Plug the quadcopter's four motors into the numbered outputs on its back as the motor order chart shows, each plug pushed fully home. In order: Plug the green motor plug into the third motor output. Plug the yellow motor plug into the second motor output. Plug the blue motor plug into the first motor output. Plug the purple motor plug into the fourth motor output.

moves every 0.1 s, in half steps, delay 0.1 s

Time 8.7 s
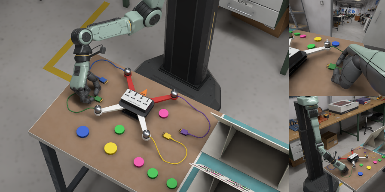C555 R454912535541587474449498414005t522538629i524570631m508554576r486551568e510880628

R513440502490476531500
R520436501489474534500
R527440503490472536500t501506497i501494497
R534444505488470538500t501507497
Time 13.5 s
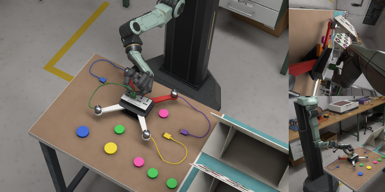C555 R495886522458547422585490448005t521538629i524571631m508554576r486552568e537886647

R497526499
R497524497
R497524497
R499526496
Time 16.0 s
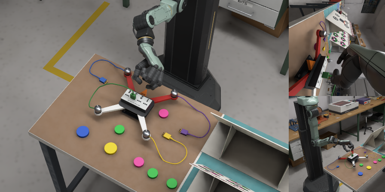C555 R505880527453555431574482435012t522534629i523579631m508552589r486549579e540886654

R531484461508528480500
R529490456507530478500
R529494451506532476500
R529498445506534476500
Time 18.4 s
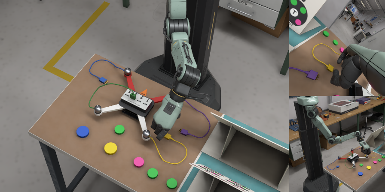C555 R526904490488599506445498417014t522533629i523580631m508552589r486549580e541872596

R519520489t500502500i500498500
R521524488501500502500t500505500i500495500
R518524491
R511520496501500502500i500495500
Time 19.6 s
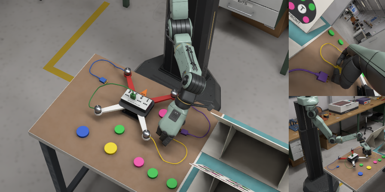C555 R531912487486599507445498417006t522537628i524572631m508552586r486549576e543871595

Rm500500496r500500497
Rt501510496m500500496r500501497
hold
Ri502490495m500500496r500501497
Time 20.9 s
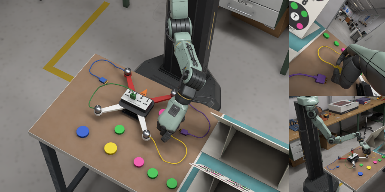C555 R531906488489599496438490422006t522537629i524572631m508554576r486552568e543874599

R491442527461526491500
R488446532461528491500
R486450537461530491500
R485454541461528491500
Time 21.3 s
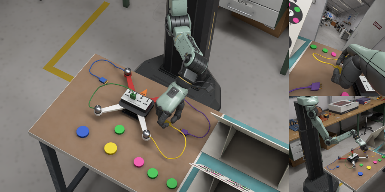C555 R529893493492595469423474442006t522537629i524572631m508554576r486552568e543879611

R483458547461528491500
R480464550461528491500
R478470551461528491500
R475478554461530491500
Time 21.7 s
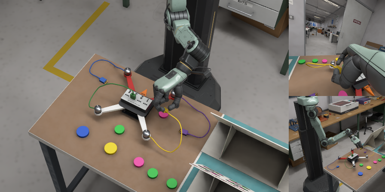C555 R525883502489582444411466469006t522537629i524572631m508554576r486552568e542883624

R471486555461530491500
R468498554461528491500
R467506555461528491500
R463514552461530491500
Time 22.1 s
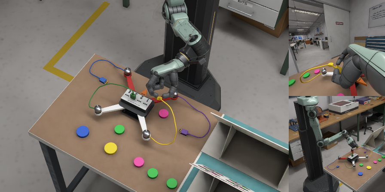C555 R519879513479562425405468499006t522537629i524572631m508554576r486552568e540885638

R461522546459530492500
R457526533459528492500
R451528518461528491500
R456524495465528491500
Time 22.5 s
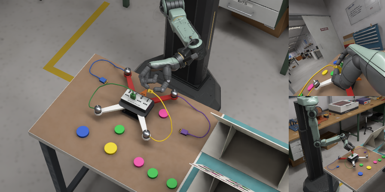C555 R510882523465539415407479528006t522537629i524572631m508554576r486552568e537886647

R467518478468526493500
R479512476472520493500
R489508481479514495500
R495502491490508497500
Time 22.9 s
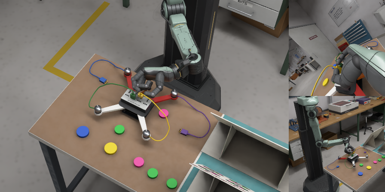C555 R501885520451519415413494549006t522537629i524572631m508554576r486552568e539886639

hold
R500500500
hold
hold
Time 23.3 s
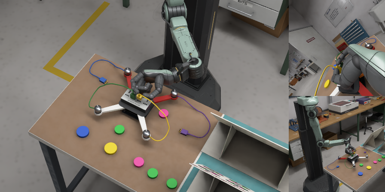C555 R501885519448516416415497552006t522537629i524572631m508554576r486552568e540885636

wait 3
R497504499499500498500
R496508495499498498500
R497508497
R500508500
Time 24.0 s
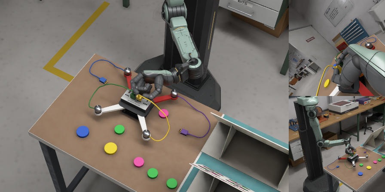C555 R500886518449516415414498551006t522537629i524572631m508554576r486552568e540885635

R499508498500500500500
R499508496
R497510499
R497510499
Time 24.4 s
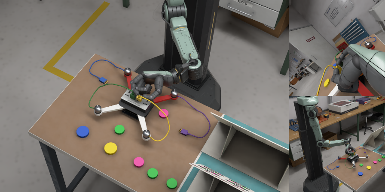C555 R501887518449516415414497551006t522537629i524572631m508554576r486552568e540885636

hold
hold
R500504500506500494500
R501504502515502488500
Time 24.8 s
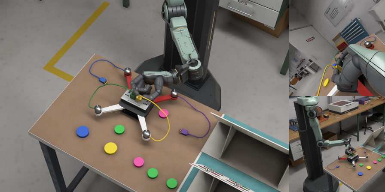C555 R501888518449515415414497551006t522537629i524572631m508554576r486552568e539885636

R501504502519502487500
R501502502519502487500
R501500502519502487500i502489495
R501500502519504487500
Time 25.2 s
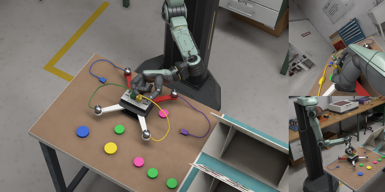C555 R501888519450530419415499552006t523537629i524572631m508554576r486552568e540885634

R501500502517504488500
R501500502517504488500
R501498502518502485500
R499498503516502486500
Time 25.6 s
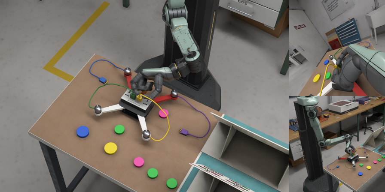C555 R501889520452545425416501554006t523537629i525571632m508554576r486552568e540884630

R499500503510502492500
hold
hold
hold
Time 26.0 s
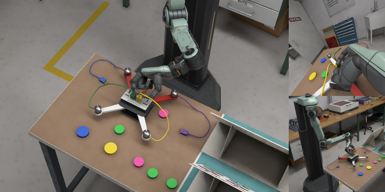C555 R501889520455554429416502555006t523537629i525571632m508554576r486552568e540884627

R500504500499500496500t501514494i502485492
R498508501495498493500t501515494i502485491
R498512501495498493500i502484491
R498516501t501515493
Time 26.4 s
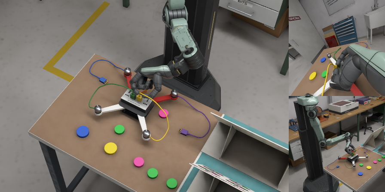C555 R501889520457554428416505554006t523537629i524572632m508554576r486552568e540884628

R499512496499500498500t501509497i501493498
R499508498t501507497i501495498
Rt499496503i499507504m500498514r500497512
Rt499498503m500498510r500498509
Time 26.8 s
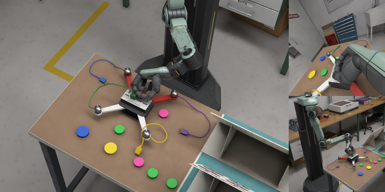C555 R501892520458554427416507554000t523547626i526561627m508554576r486552568e540884629

Ri499506503
Ri499503502m500500503r500500504
Ri499503502
R501498502
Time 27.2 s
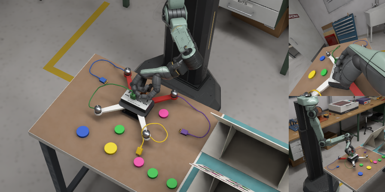C555 R501892520458554427416507554000t522545629i525566629m508552586r486549577e540884629

R506494511i499503502m499501502
R513486519
R521474522i500499500
R523466517502494499500t500497499i500502499
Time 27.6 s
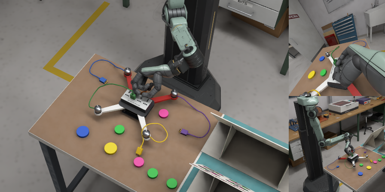C555 R503890523458554427416507554000t522545629i524569632m508553589r486549580e540885631

R522462509506484498500t500493500i499505499
R518460498509474497500t500490500i499509499
R515460488512464498500t500490502i499509500
R511464477516458496500t500493501
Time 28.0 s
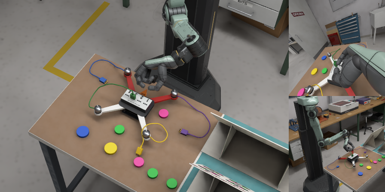C555 R508882524467558425411507544005t522539629i524574630m507553590r486549580e540885633

R507470466518454498500t500497500
R502474459517450500500t500499499
R499482456518448502500
R498486452518448502500
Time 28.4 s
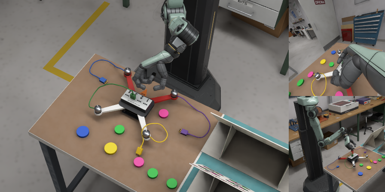C555 R511876518495568427401505512014t522533629i523580631m507553590r486549580e539885631

R495488451517450505500
R494492449517450507500
R494496449516450509500
R492496448514448510500
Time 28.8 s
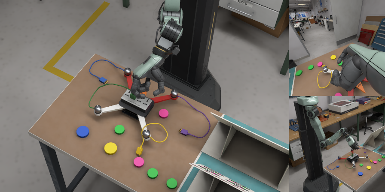C555 R511873507519578440404503473015t522533629i523580631m507553590r486549580e535882621

R490498448515448512500
R490500448513450512500
R490502448511450513500
R488502449510450516500
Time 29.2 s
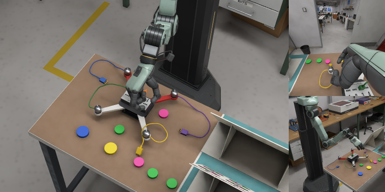C555 R510873497532586460422500438015t522533629i523580631m507553590r486549580e528878608

R486504450508450516500
R487506452506450517500
R487506452504450518500
R487508452502450518500
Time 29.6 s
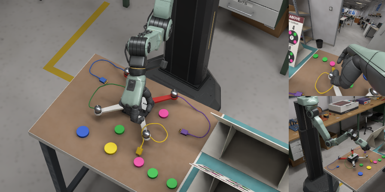C555 R507874486532592480452497412015t522533629i523580631m507553590r486549580e521870596

R486514454500450519500
R484518457500450519500
R486524461498452518500
R490530465493452517500
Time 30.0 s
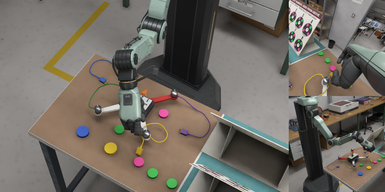C555 R503877477524597493490495401015t522533629i523580631m507553590r486549580e514861585

R492536471493450517500
R493540475492450518500
R494544479491450516500
R496546484488450515500
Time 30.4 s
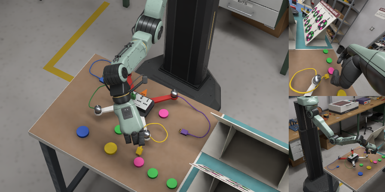C555 R500884470512599495529492405015t522533629i523580631m507553590r486549580e510853577

R498546490486450514500
R498548494486452514500
R498548494487454511500
R499542496488460509500
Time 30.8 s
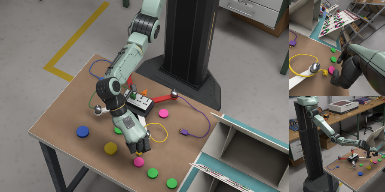C555 R499894467504599489564489424015t522533629i523580631m507553590r486549580e506846573

R499532498489468506500
R500520500491478503500
hold
hold
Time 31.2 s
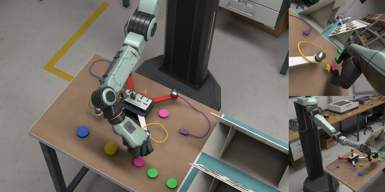C555 R499902466503598482581487443015t522533629i523580631m507553590r486549580e503838568

R500500500
hold
hold
hold
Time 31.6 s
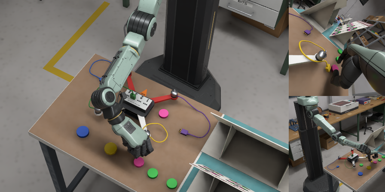C555 R499902466503598481582487444015t522533629i523580631m507553590r486549580e503838568

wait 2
R505510513
R509522524503498501500
R510534522
R508534510t500502500i500498500
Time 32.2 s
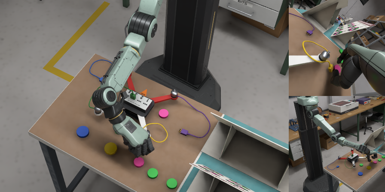C555 R500904469502598482582488444015t522533629i523580631m507553590r486549580e504842570

R504530505502498499500t500505500i500495500
R502518499
R499508498i500495500
Rt500502500i501495500
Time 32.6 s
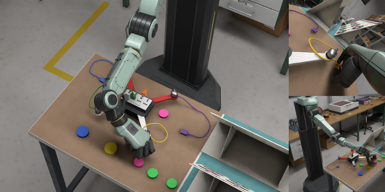C555 R501910470503599483583488445009t522536629i523576631m507553590r486549580e504842570

Rt500498500i500499500
Rt501500498i501497498m500500499r500500499
R500502500t501505497i501494496m501500496r500500496
Rt501508496i501492495
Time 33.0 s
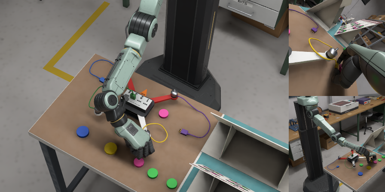C555 R501911470503599483583488445008t522536629i524574631m507553590r486549580e504841570

Ri501493497m500500496r500500496
Rt501508497i502492497m500500496r500500497
R500498500501500502500m500500496r500500497
R500490500499506504500i501491497m500500496r500501497
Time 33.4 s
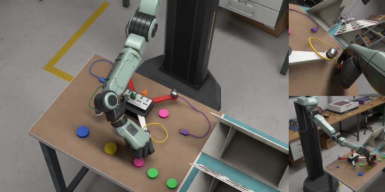C555 R501911470503599483583488445006t523538628i524573630m508553584r486549575e504841570

R501482502498514507500t501508497m500500496r500501497
R499472504497520510500
R498462505497524510500t501509497m500500497r500501497
R498458505497524510500m500500497r500501497
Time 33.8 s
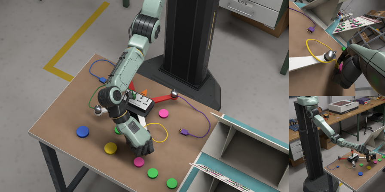C555 R501907470496598482577492437006t523537628i524572631m508553579r486550571e508850575

R495452510498524511500
R496444518498526511500m500501498r500501498
R498440524498528511500
R501448533498528513500
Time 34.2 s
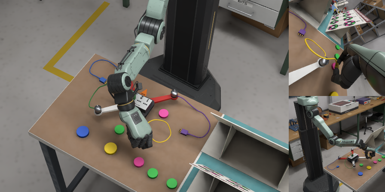C555 R499896473485597482564496423006t523538628i524573631m508553576r486551568e513858582

R507462549498528513500
R513472559498530513500
R534486564499534515500
R562500567500538519500
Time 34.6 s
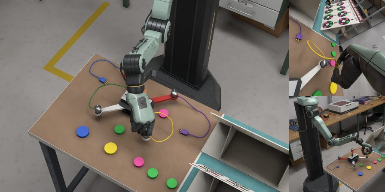C555 R500886483472595485546499411006t523538628i524573631m508554576r486552567e520867591

R580520552499542520500
R587540530497542520500
R573556503497542520500
R553568481499542520500
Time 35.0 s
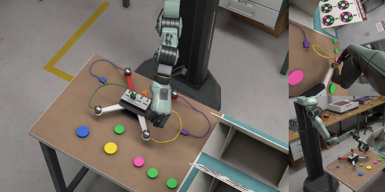C555 R516890494456590494516501401006t523538628i524573631m508554576r486552567e535876603

R534568475499538520500
R519562482496536518500
R510548492497530514500
R506534498498522511500
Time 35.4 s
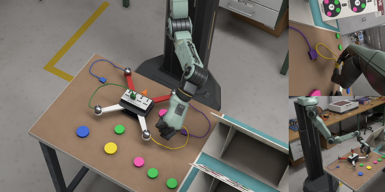C555 R523904491444583508485499401006t523538628i524573631m508554576r486552567e544874600

R502520499498512507500
hold
R502502499500500500500
R500500500
